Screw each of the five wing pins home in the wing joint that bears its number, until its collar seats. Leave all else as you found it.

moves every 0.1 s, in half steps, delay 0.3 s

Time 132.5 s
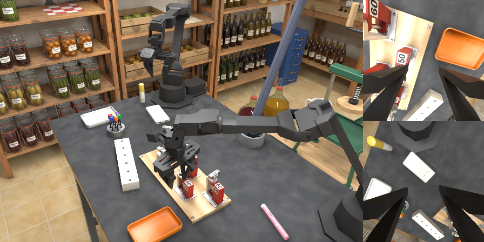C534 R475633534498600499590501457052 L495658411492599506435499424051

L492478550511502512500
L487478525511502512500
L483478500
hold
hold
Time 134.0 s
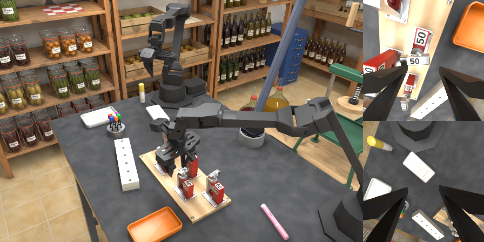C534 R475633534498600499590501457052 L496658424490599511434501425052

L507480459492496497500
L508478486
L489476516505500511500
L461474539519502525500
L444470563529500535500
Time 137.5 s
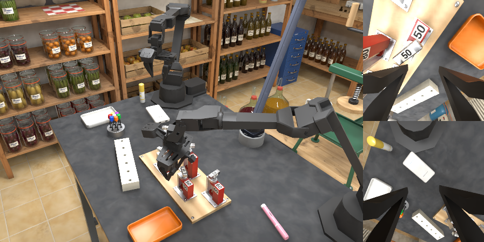C534 R475633534498600499590501457052 L491659424480597511458502409052

L509464494500460497500
L513468502501460496500
L514470505501460496500
L517468504502460494500
L517468504502460494500
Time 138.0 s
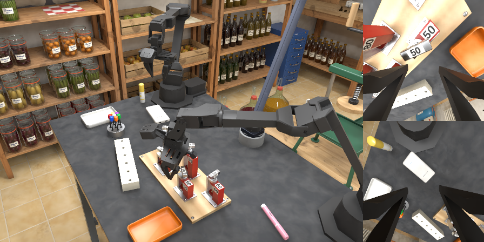C534 R475633534498600499590501457052 L491659423481598507478503403052

L518470503503460492500
L518472505505458493500
L521478505506458492500
L521484505506462492482
L518484505505474493500
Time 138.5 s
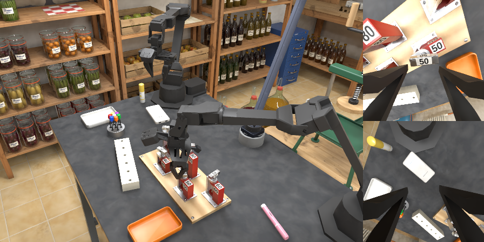C534 R475633534498600499590501457052 L496658423488599503508504400052

L512482504502486497500
L505480506
L504480508502502501500
L504480508500516503500
L504480508500532503491
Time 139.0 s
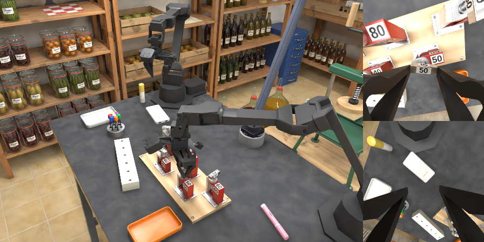C534 R475633534498600499590501457052 L499659423495600503531504405040

L504480508499546504500
L504480508499550504500
L504480508499548504500
L503480507499548504500
L503480507498548503500
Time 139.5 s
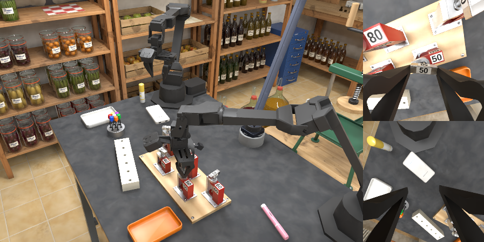C534 R475633534498600499590501457052 L499659423495600503523504403039

L502482504498550503500
L502482504498550503500
L502482504498550503500
L500482503498550503500
L500484503498550503500
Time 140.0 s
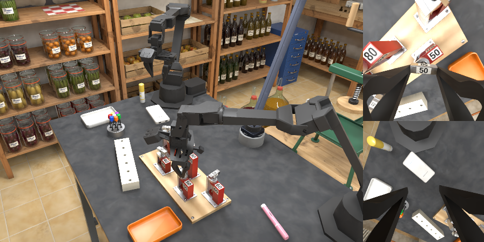C534 R475633534498600499590501457052 L499659424495600503486503401039

L500484503498552503500
L500484503498552503500
L499484502498554503500
L499484502498552503500
L498484503499546504500
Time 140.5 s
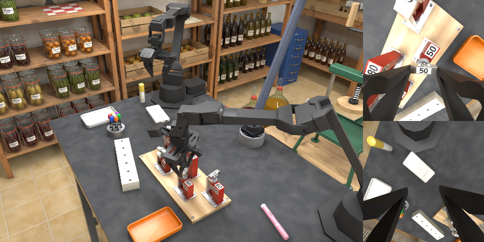C534 R475633534498600499590501457052 L499659424495600504455501411039

hold
hold
L495484504502508504510
L495484504502502504512
L495484504502496504500
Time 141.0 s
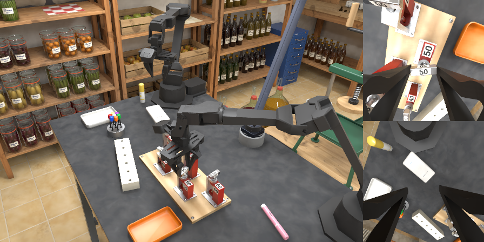C534 R475633534498600499590501457052 L500659424496600504436500423041

L493480503502492504508
L493450503503496507500
L493416503503498509500
L500386500502498511500
L511366498
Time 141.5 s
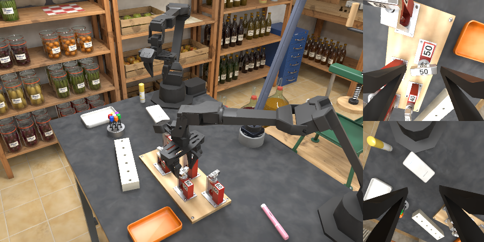C534 R475633534498600499590501457052 L500659424496600504435501424060

L540362491503498509500
L569368485501500508500
L587382480
L591400478501500506500
L576420482
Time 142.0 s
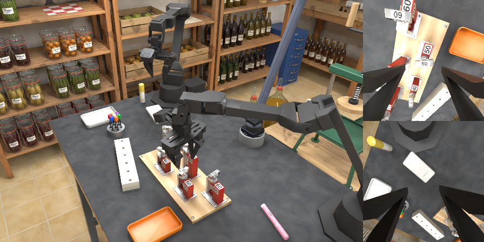C534 R475633534498600499590501457052 L502647423496600504436501424060

L555436487
L535452492
hold
hold
hold
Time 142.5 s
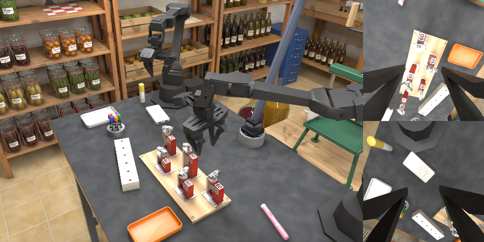C534 R475633534498600499590501457052 L516632420496600504436500424060

hold
hold
hold
hold
hold
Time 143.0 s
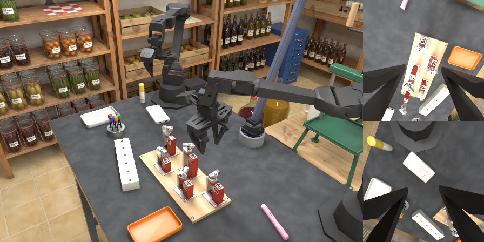C534 R475633534498600499590501457052 L518631419496600504436501424060

hold
hold
hold
hold
hold
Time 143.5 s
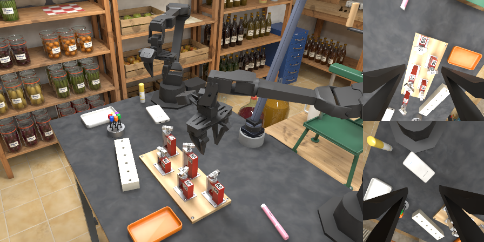C534 R475633534498600499590501457052 L518631419496600504436501424060

done
